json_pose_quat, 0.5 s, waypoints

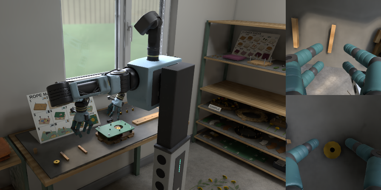R 536 -187 20, 22 42 -88, 88 -47 0, 44, tips 19 -32 131, 19 28 131, -19 92 115, -19 -94 114. L 325 261 125, 0 0 -100, -3 -100 0, 34, tips 18 25 131, 19 -25 131, -19 -26 131, -19 25 131. Base. Camera -686 1075 820, 56 -76 -34, -79 -61 4
{"right": {"position": [0.536, -0.187, 0.020], "rotation": [0.126, -0.831, -0.500, -0.207], "gripper": 0.044, "thumb": [0.019, -0.032, 0.131], "index": [0.019, 0.028, 0.131], "middle": [-0.019, 0.092, 0.115], "ring": [-0.019, -0.094, 0.114]}, "left": {"position": [0.325, 0.261, 0.125], "rotation": [0.000, -1.000, 0.013, 0.001], "gripper": 0.034, "thumb": [0.018, 0.025, 0.131], "index": [0.019, -0.025, 0.131], "middle": [-0.019, -0.026, 0.131], "ring": [-0.019, 0.025, 0.131]}, "base": [0.000, 0.000, 0.000]}

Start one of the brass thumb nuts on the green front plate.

{"right": {"position": [0.533, -0.190, 0.027], "rotation": [0.101, -0.836, -0.514, -0.167], "gripper": 0.043, "thumb": [0.019, -0.031, 0.131], "index": [0.019, 0.030, 0.131], "middle": [-0.019, 0.054, 0.131], "ring": [-0.019, -0.054, 0.131]}, "left": {"position": [0.325, 0.261, 0.124], "ring": [-0.019, 0.026, 0.131]}}
